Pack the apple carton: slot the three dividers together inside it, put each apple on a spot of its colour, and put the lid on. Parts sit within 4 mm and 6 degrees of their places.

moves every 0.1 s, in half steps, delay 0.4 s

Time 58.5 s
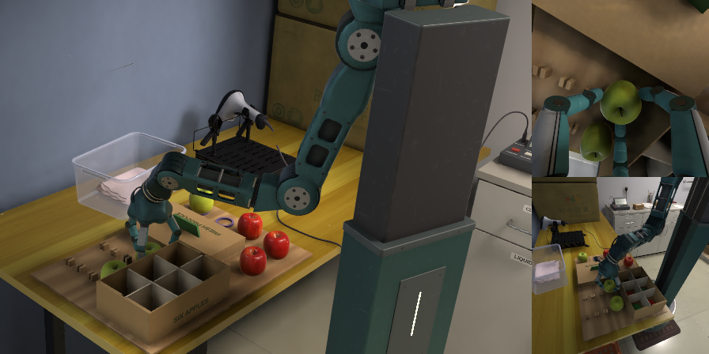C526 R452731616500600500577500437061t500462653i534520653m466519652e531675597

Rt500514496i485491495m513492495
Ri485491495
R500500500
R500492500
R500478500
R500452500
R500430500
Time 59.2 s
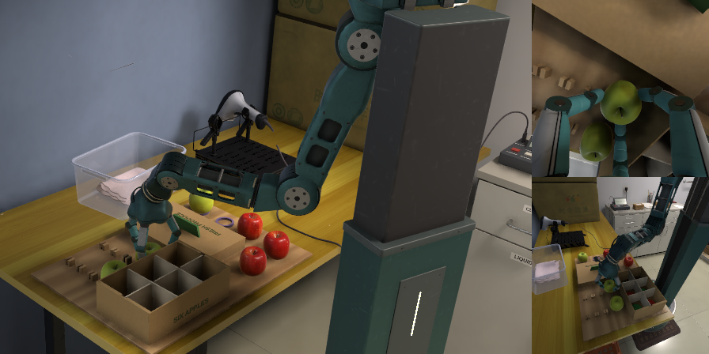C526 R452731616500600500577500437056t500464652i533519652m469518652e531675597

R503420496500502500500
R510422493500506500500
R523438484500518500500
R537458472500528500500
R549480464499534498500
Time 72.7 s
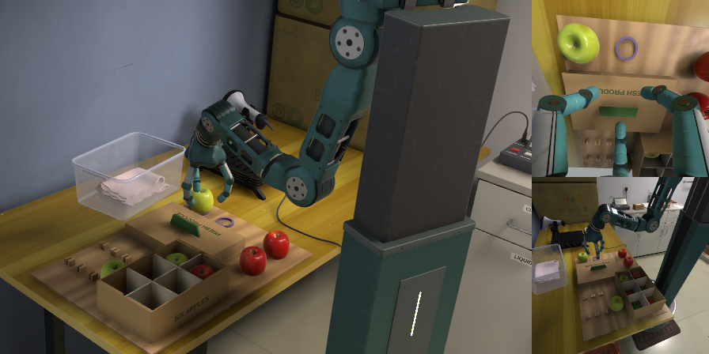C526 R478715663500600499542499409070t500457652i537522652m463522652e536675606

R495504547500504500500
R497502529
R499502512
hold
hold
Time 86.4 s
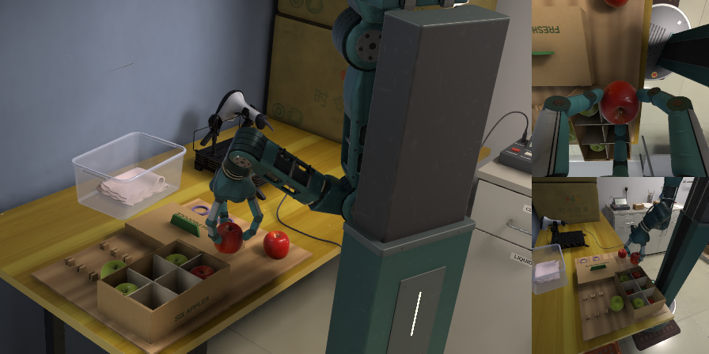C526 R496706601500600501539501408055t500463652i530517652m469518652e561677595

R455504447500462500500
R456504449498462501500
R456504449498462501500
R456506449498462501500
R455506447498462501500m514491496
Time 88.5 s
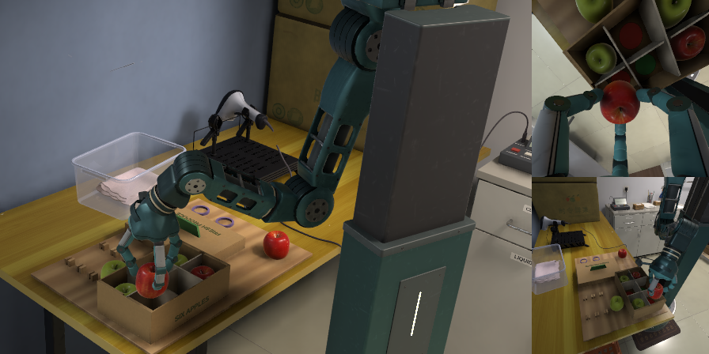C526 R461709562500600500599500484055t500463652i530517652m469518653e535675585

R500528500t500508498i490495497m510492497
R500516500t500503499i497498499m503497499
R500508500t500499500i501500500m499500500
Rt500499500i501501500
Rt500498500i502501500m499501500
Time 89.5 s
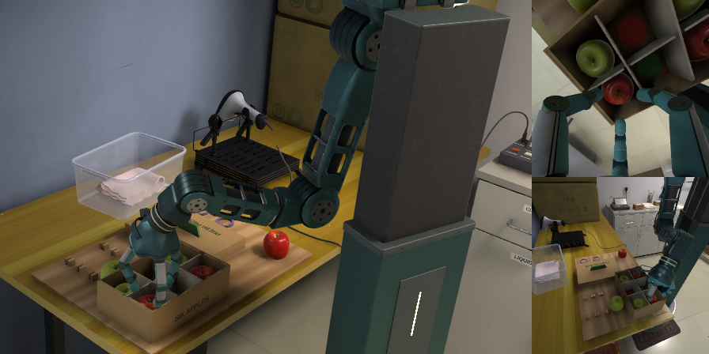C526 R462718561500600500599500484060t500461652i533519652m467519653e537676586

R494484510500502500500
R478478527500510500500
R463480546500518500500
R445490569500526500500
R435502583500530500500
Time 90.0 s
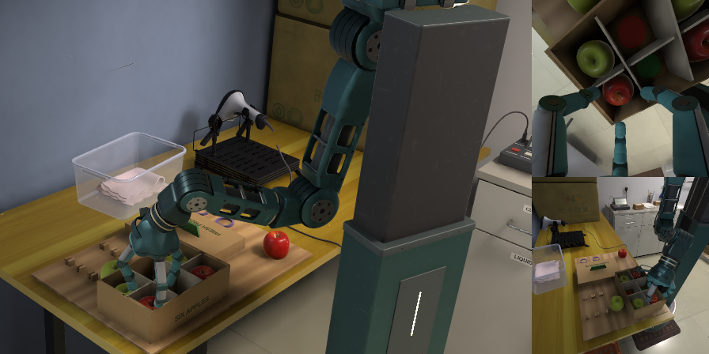C526 R461716562500600500599500483069t500457652i537521652m462522653e537676586

R429508588500532500500
R430510588500532500500
R437510579501530502500
R447510568503526501500
R464508548503518501500
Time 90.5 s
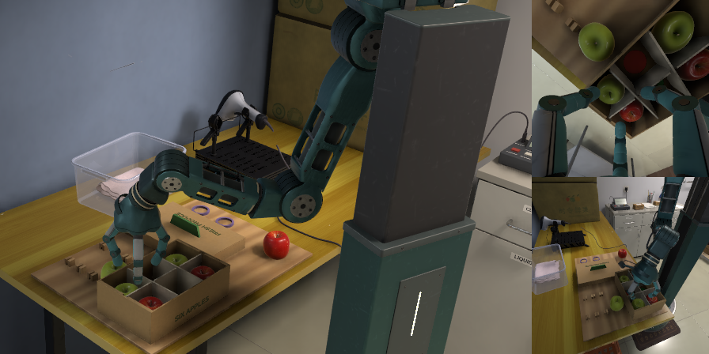C526 R450714577500600499594500465070t500457652i537521652m462522653e529674587

R477506530501512502500
R491504514
R497502504
hold
hold
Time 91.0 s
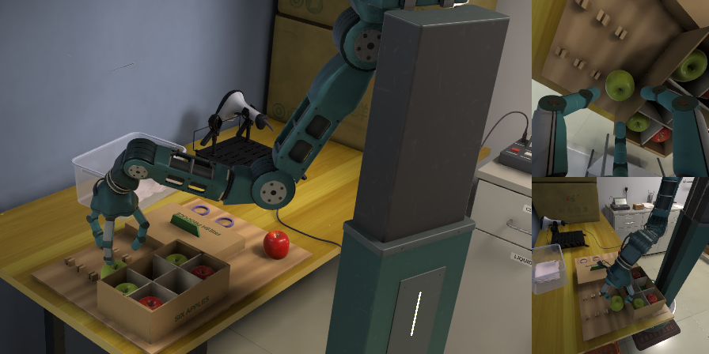C526 R436716594500600500583500444070t500457652i537521652m462522653e515669591

hold
R500510500
R500520500
R498536501
R498548501
R498554501
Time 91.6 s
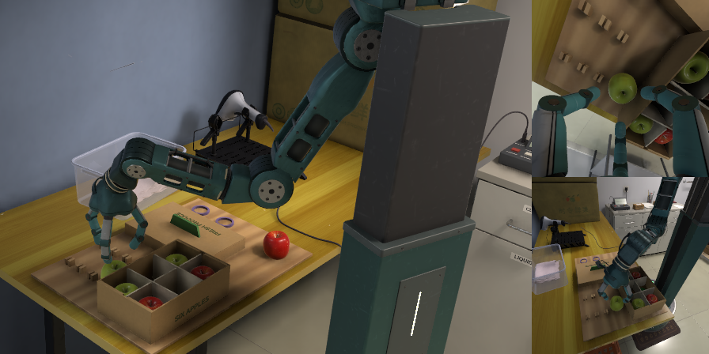C526 R435716595500600500583500444070t500457652i537521652m462522653e515669591

R500552500
R500540500
R500526500t500502500i498499500m503498499
R500514500t500504500i496498500m505497499
R500508500t500504500m505497500
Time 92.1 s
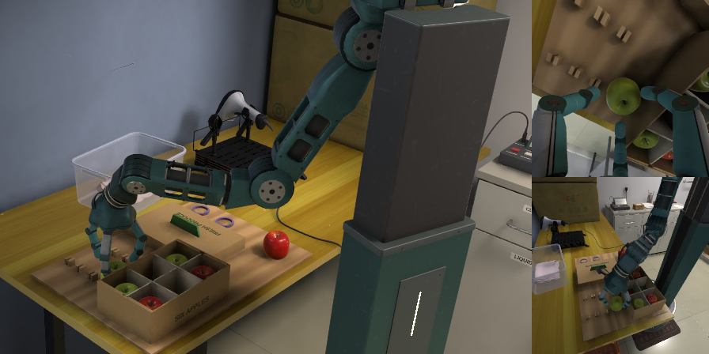C526 R435726595500600500583500444070t500457652i537521652m462522653e516669591

Rt500504500i496498500m504498500
Rt500504500i501500500m499501500
Rt500504500
Rt500504500
Rt500504500
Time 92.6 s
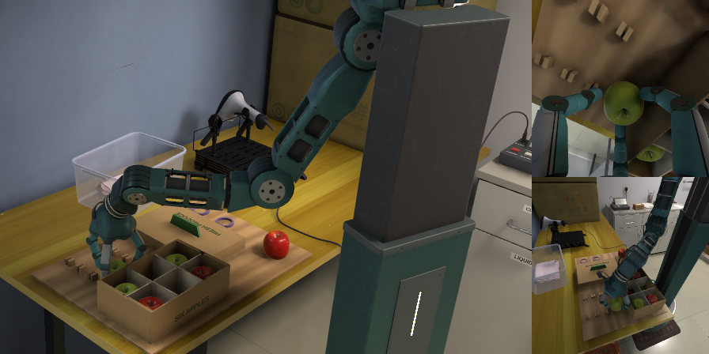C526 R435730595500600500583500444063t500461652i535520652m466520652e516669591

Rt500504500
Rt500501500i497499500m502499500
Rt500504499i492496499m507496499
Rt500508497i487493497m513493497
Rt500510497i486492496m514492496
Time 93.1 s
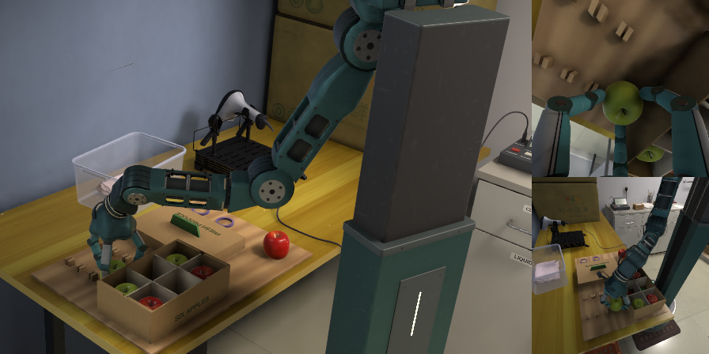C526 R435731595500600500583500444060t500466652i536521652m465520652e516669591

R498496501t500509497
R500486500
R498464501
R500444500
R500430500
R500426500
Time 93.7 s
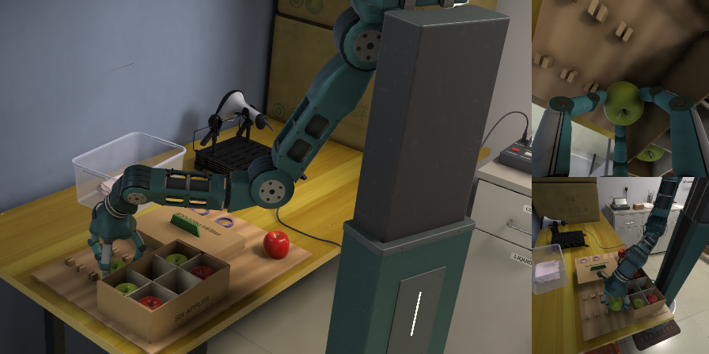C526 R435730595500600500583500444055t500469652i533519652m467519652e516669591

R507434496500498500500
R516448492499494498500
R538468483501486497500
R560480472502480499500
R580492463500474500500
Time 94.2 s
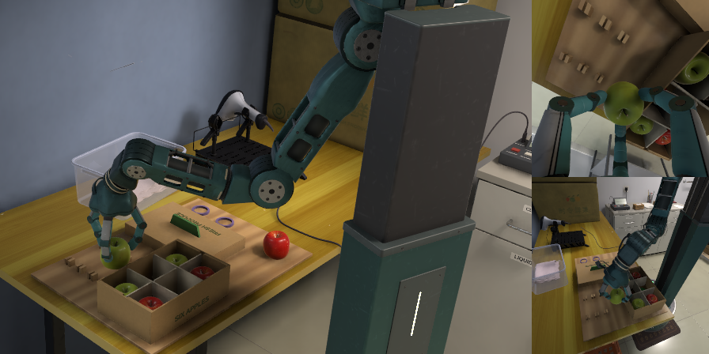C526 R435714595499600500583501444055t500469652i533519652m467519652e515669591

R591498458500470500500
R594506456499468498500
R591508458499470498500
R580508463499474498500
R568508470499478498500
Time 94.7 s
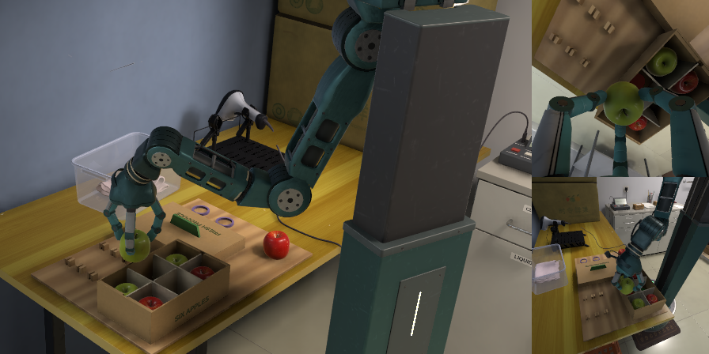C526 R452707587499600500592501460055t500469652i533519652m467519652e529674590

R549506477499482498500
R531504486500488500500
R514502493
hold
R499502498499500498500
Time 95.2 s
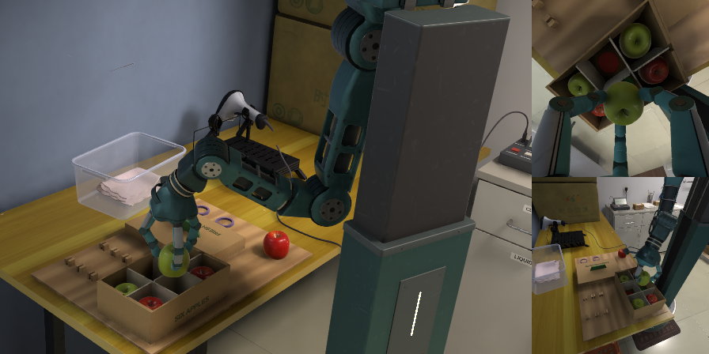C526 R471708579500600500598500482055t500469652i533519652m467519652e547677592

Ri488491496m512492496
R500502500i488491496m512492496
R500508500i488491496m512492496
R498516496i488491496m512492496
R498528496i488491496m512492496
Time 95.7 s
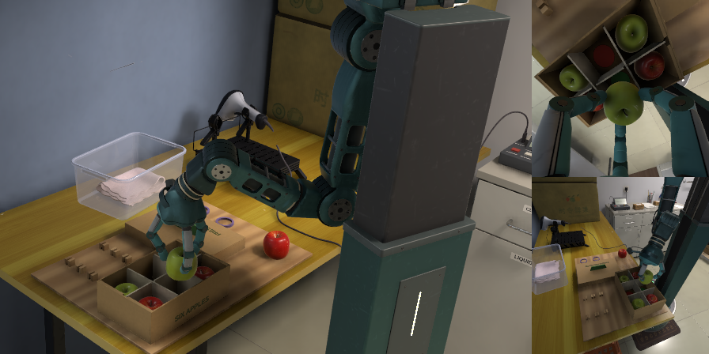C526 R473709578500600500599500484055t500469652i533519652m467519652e548678593

R498540496t500507498i488491496m512492497
R499540498i488491496m512492497
R499532498i489492497m510492497
R500520500t500503499i495496499m505497499
R500512500t500499500i501500500m500500499
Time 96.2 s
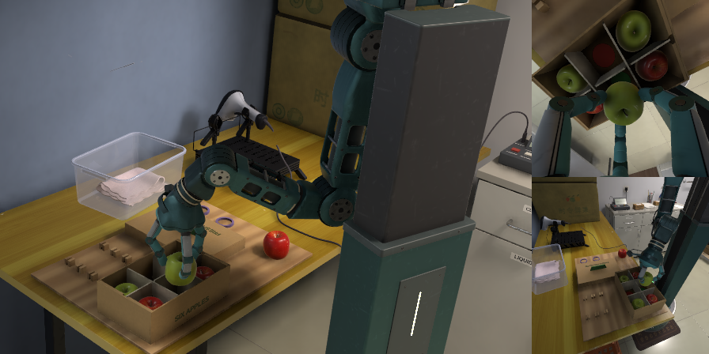C526 R472712577501600500599499484055t500469652i533519652m467519652e549678593

Rm499501500
Rt500498500i501501500m499501500
Rt500496500i502501500m497502500
Rt500490500i505503500m495503500
Ri503502500m497502500
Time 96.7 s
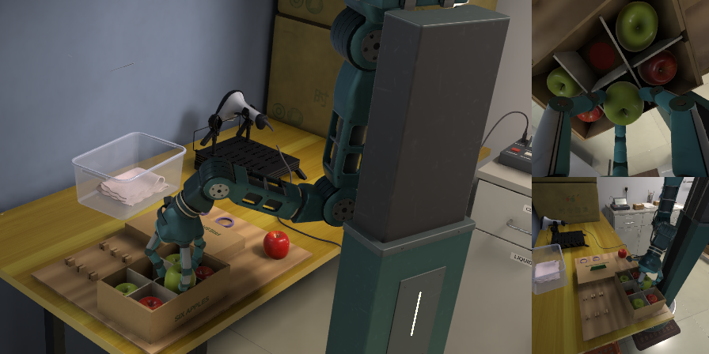C526 R472718577500600500599500484058t500468652i534520652m466520652e550678593

hold
R501494502500502500500
R505486504500504500500
R513478516500512500500t500499500
R524478528500524500500
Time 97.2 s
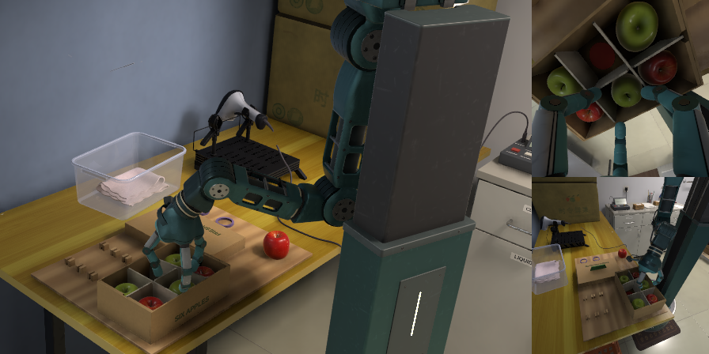C526 R472718577500600500599500484069t500458652i538522652m462522652e550678593

R531484538500532500500
R534492541500536500500
R538498543500538500500
R536502544500538500500
R536504544502538499500
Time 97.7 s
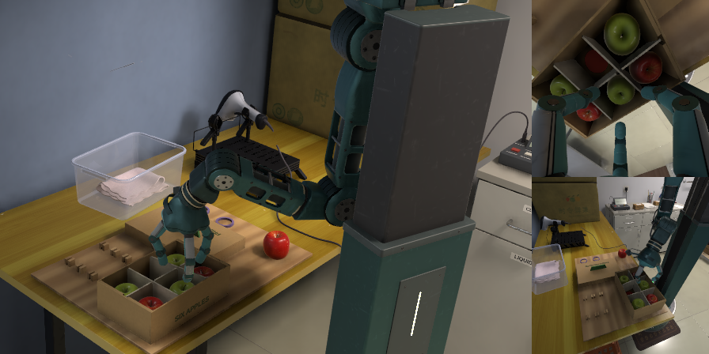C526 R475713581500600500596500472070t500457652i538522652m462522652e552678594

R536506544502538499500
R535506543502538499500
R536506544500538500500
R536504544500538500500
R538506543502538499500
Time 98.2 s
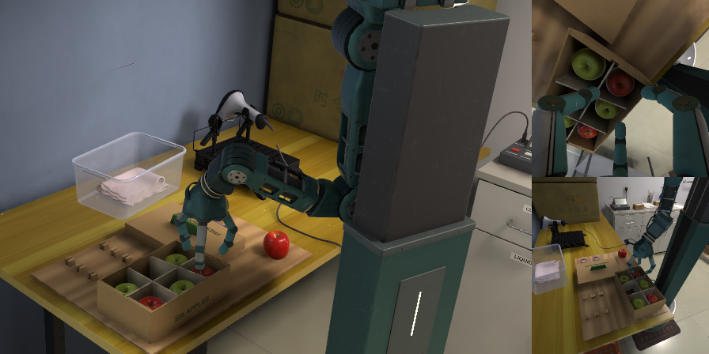C526 R485713592500600500582500442070t500457652i538522652m462522652e560677595

R535506543502538499500
R536504544500538500500
R536504544500538500500
R536506544501538497500
R536506544502538499500
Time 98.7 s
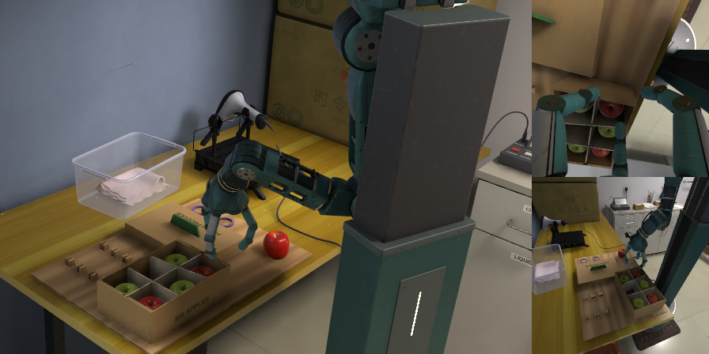C526 R495714604500600500555500416070t500457652i538522652m462522652e568676595

R536506544500538500500
R536504544500538500500
R535504543502538499500
R535506543502538499500
R536506544502538499500
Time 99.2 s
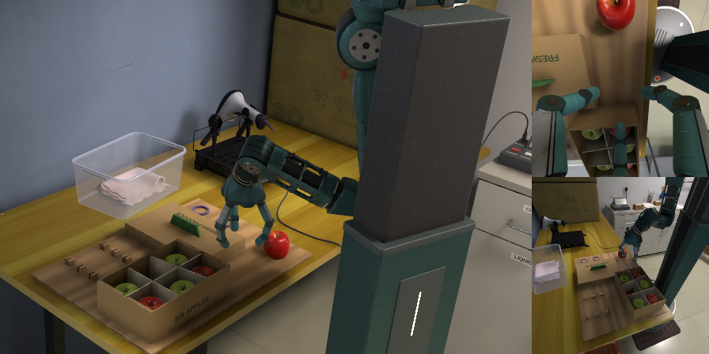C526 R504714616500600500524500403070t500457652i538522652m462522652e572675592

R536506544500538500500
R536504544500538500500
R536504544501538497500
R536504544501536497500
R534506543502536499500
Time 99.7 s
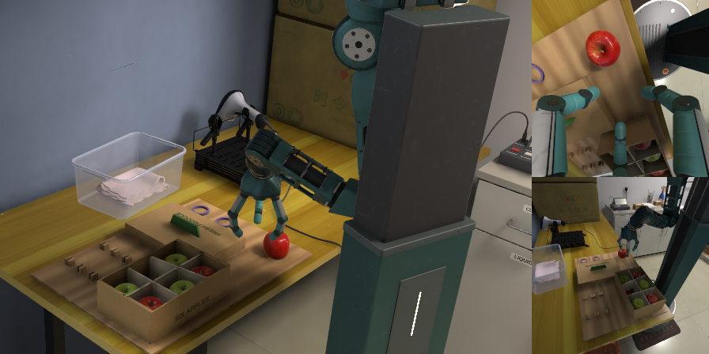C526 R513715626499600500493500400070t500457652i538522652m462522652e572675588

R532506540502534499500
R524504530502526499500
R516502519500516500500
R509502509500508500500
hold
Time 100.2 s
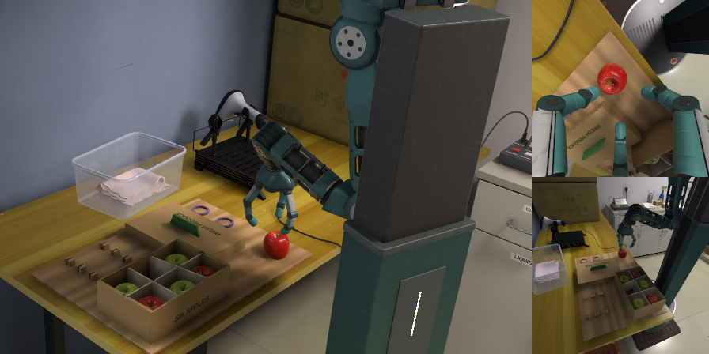C526 R522716637500600500461500408070t500457652i538522652m462522652e568676584

hold
hold
R500510500
R501520502
R501536502
R502548504
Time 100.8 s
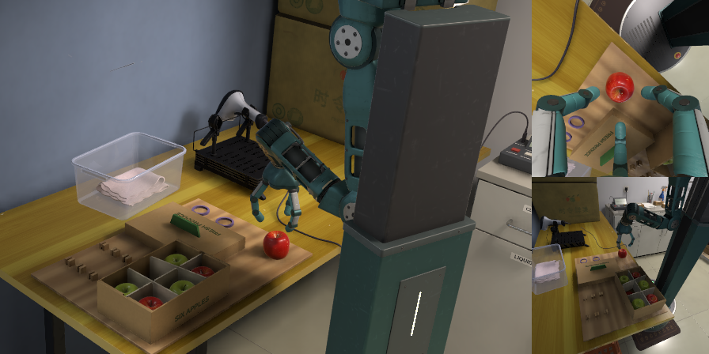C526 R525716640500600500451500413070t500457652i538522652m462522652e565676584

R501554502
R501552502
R500540500
R500526500t500502500i498499500m502499500
R500514500t500504500i496498500m504498500
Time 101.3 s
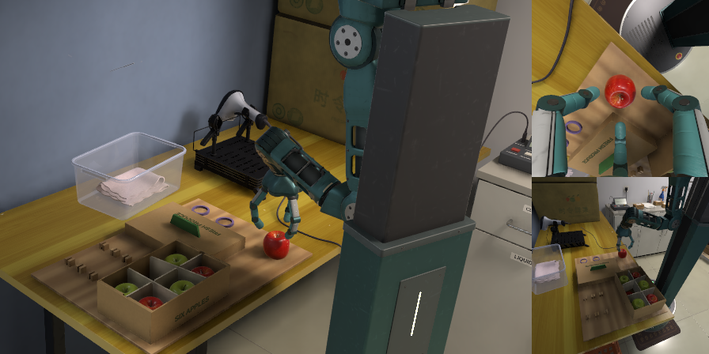C526 R525722641500600500452500413070t500457652i538522652m462522652e566676583

R500508500
Rt500504500i496498500m504498500
Rt500504500i496498500m504498500
Ri496498500m504498500
Rt500504500i496498500m500500501
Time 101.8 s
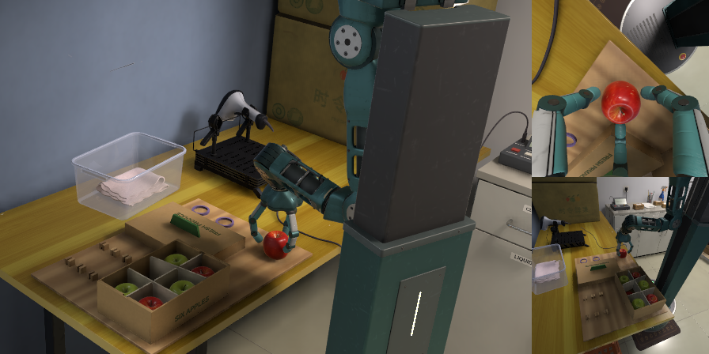C526 R525730641500600500452500413067t500458652i536521652m464521652e567676582

Rt500500501i499499500m501500500
Rt500504499i494496498m506496498
R500504500t500508498i489493496m513493496
Rt500511496i486492495m515492495
R500502500t500510497
R500492500
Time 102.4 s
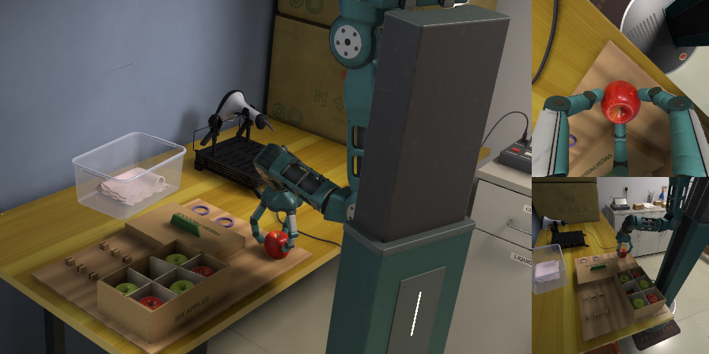C526 R525730641500600500451500413058t500463653i532518653m467519653e567676582

R500476500
R497452499
R491430496500498500500
R478414484500492500500
R462412470500484500500
R441432456499476498500
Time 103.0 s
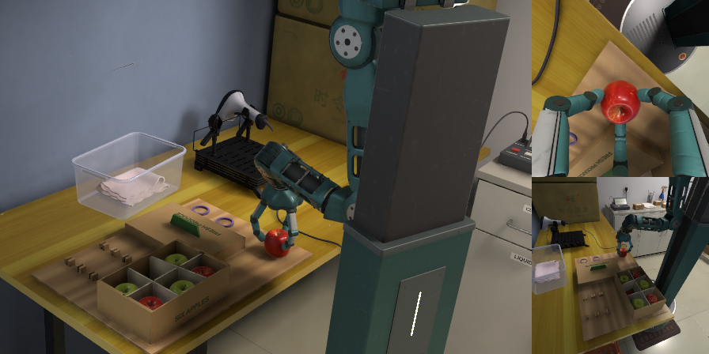C526 R525727641500600500451500413055t500465652i531518652m469518652e566676582

R426456444499470498500
R414482434498466501500
R410498429498464501500
R407508429498462501500
R407508429498462501500
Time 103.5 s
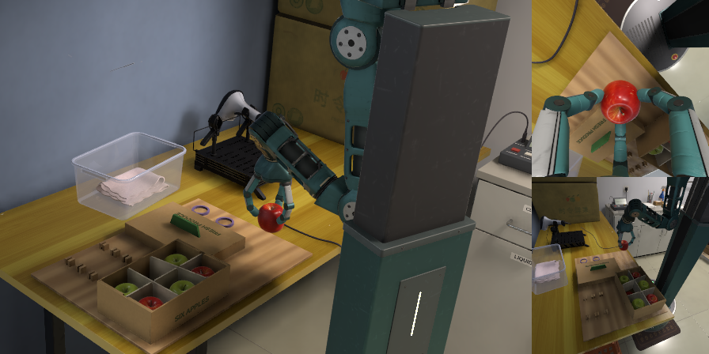C526 R518708635500600501460501408055t500465652i531518652m469518652e564677588

R407508429498462501500
R407508429498462501500
R408510430498462501500
R407508429498462501500
R408508430500464500500
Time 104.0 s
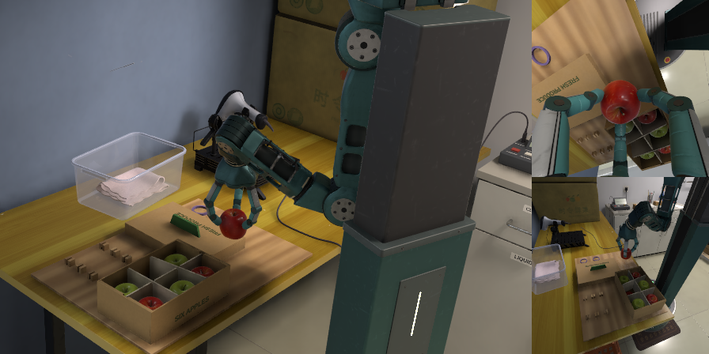C526 R496706618500600500491500400055t500465652i531518652m469518652e554678594

R412506433498466501500
R422506439499468503500
R437504452499474503500
R458504466498482501500
R474502480498490501500
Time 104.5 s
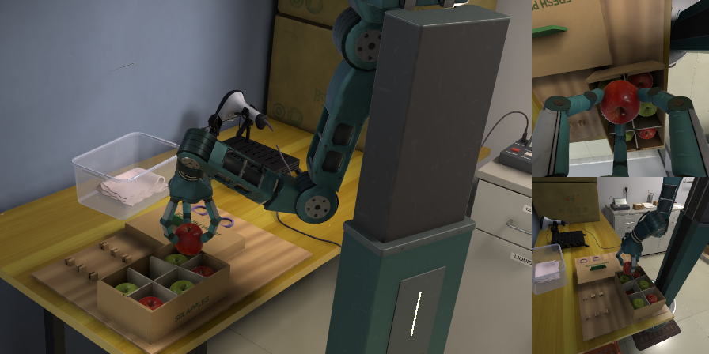C526 R470708598501600501527500404055t500465652i531518652m469518652e533675590

R486502491
R496502497501498502500
hold
hold
R497510499
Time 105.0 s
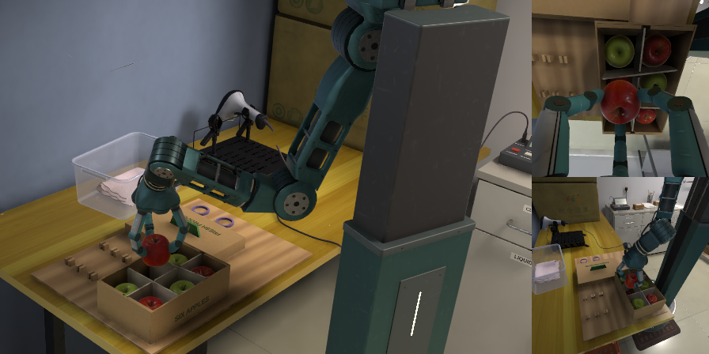C526 R458709588501600500543500410055t500465652i531518652m469518652e526673587

R496520497
R496534497
R499542498
R499538498
R500528500t500507498i491494497m509494497
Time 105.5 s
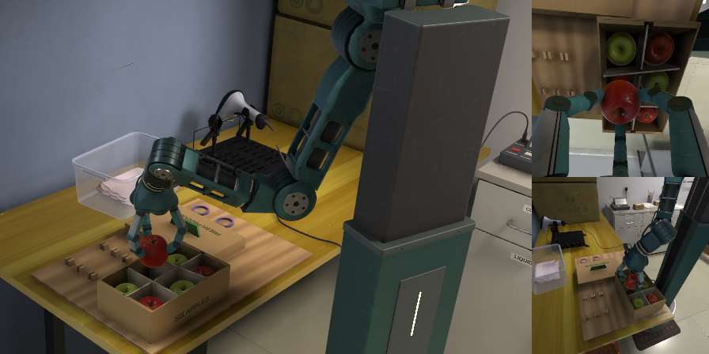C526 R457709588500600500544500410055t500465652i531518652m469518652e526673587

R500516500t500502499i497498499m503498499
Rt500499500i501500500m499500500
Rt500499500i501501500m499501500
R500502500t500498500i502501500m498501500
Rt500494500i506503500m495503500
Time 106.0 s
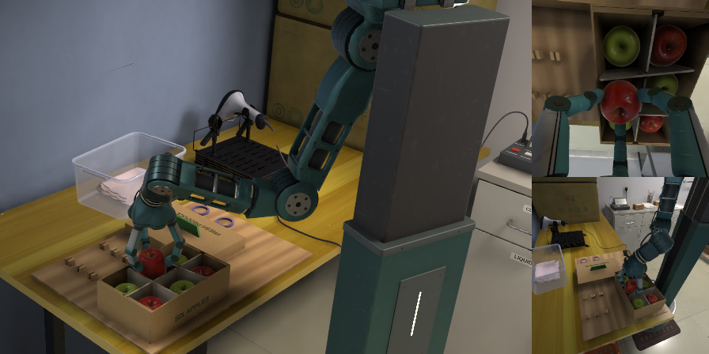C526 R457718588500600500544500410055t500464652i531518652m469518652e528674587

Rt500494501m495503501
hold
R504500498i502501501
R508496494t500499500
R519486488
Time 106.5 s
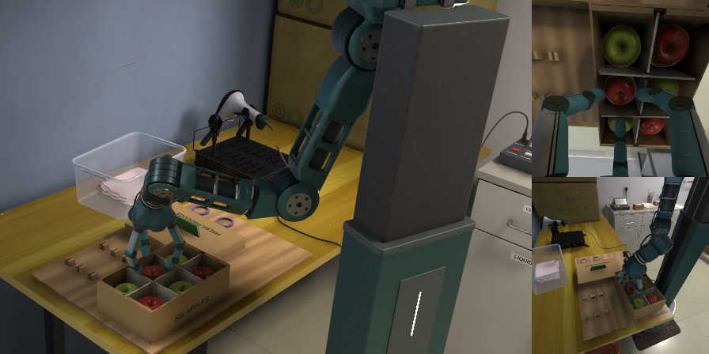C526 R457718587500600500543500410060t500461652i533519652m467519652e528674587

R528476481
R535472475
R538472474
R532476479
R522484486499500498500
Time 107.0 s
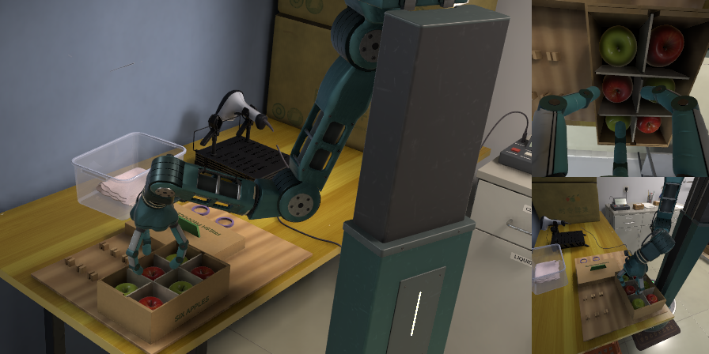C526 R459717586500600500543500410069t500457653i537521653m463521653e529674587

R512492492
R503498496
hold
hold
hold
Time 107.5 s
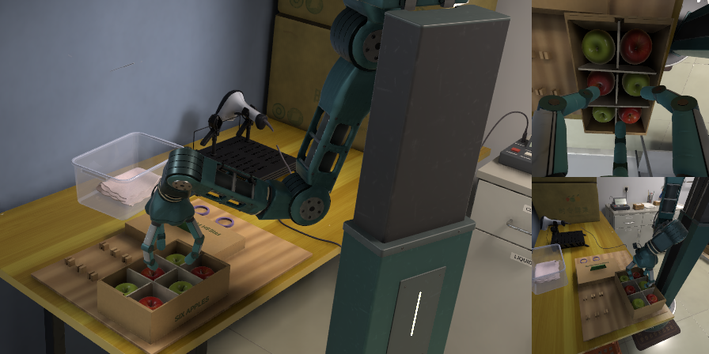C526 R467710581500600500543500410069t500457652i537521653m463521653e533675587

R496504493497498499500
R489506483495496498500
R480510465490492494500
R470512450485490492500
R459516433481486489500
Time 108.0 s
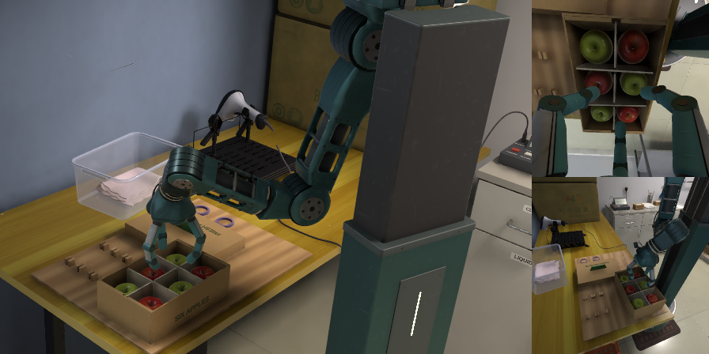C526 R467709580500600500543500410069t500457652i537521653m463521653e533675586

R454518423477484487500
R455518426477484487500
R463516440481488489500
R477520460487492493500
R486526478492496497500
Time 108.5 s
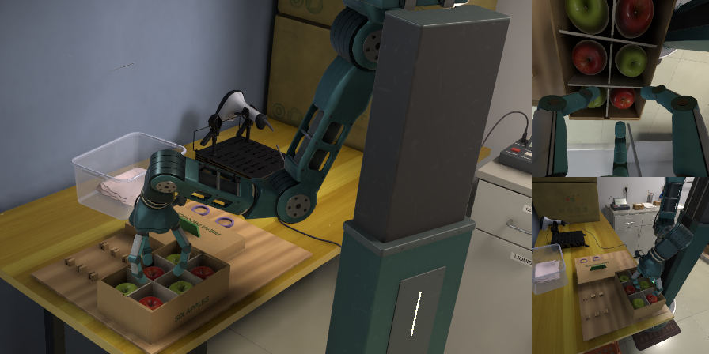C526 R460712568508599489551486415069t500457652i537521653m463521653e526673583

R495536491
R499538498
R500532504
R497520508
R496510509
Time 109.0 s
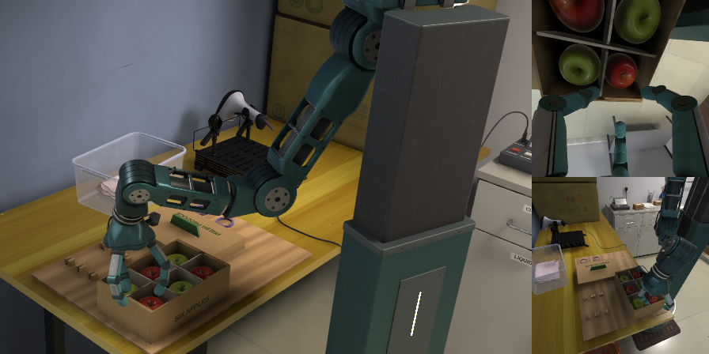C526 R453718556516596477556472422069t500457652i537521653m463521653e515667579

R498506510
R499504507
R500502504t500496501
R499498503
R501492502t500496501
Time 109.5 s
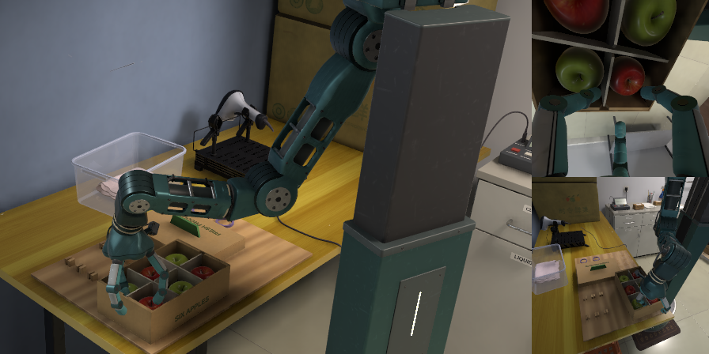C526 R453722557516596477556472422067t500459652i537521653m463521653e515668580

R500486500
R500484500
Rt500501500
R500498500
hold
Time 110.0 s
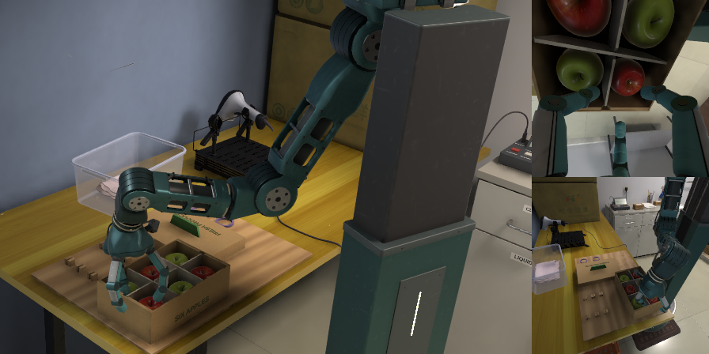C526 R453721558516596477556472422070t500456653i537521653m463521653e515668580

hold
hold
R500490500
R500480500500498500500
R495468498504496503500
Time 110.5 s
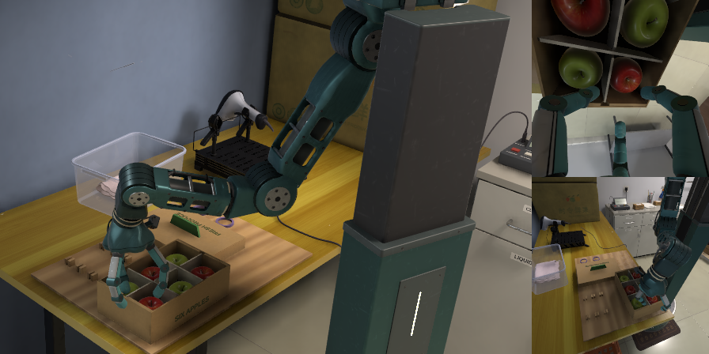C526 R453719558516596477556472422069t500456653i537521653m463521653e515668580

R492466497505492506500
R485474497509486513500
R482492496511480517500
R478508493513476520500
R477514494512476523500
R475518495512476523500
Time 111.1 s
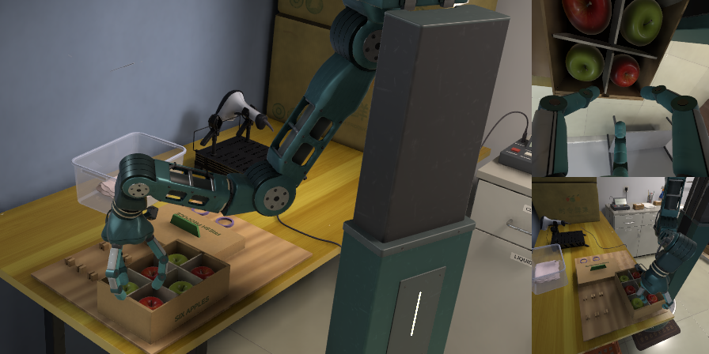C526 R452712558514597480560476424069t500456653i537521653m463521653e515667579

R478520496510476524500
R480524497508480520500
R487528497506486515500
R492532497502492508500
R497538499
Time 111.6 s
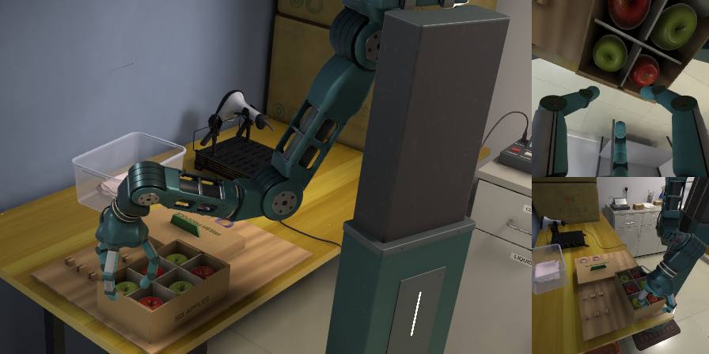C526 R446713557500600491576494435069t500456653i537521653m463521653e518669578

R501538502
R504532503
R508518503
R509506500
R507502501i502501500
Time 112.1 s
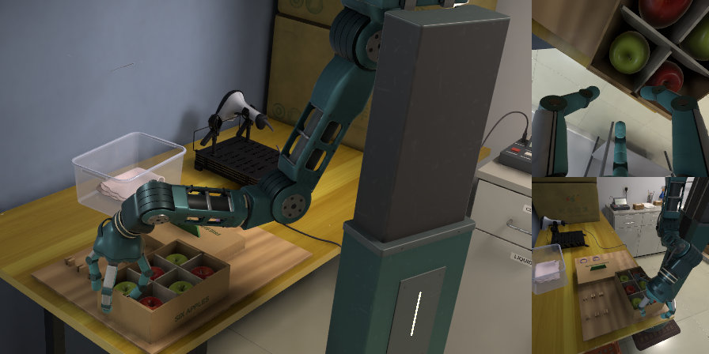C526 R443721556490599495583506444069t500456653i537521653m463521653e522671579

R503500501
R500496500i503502500
R500492500
R500488500
R500484500
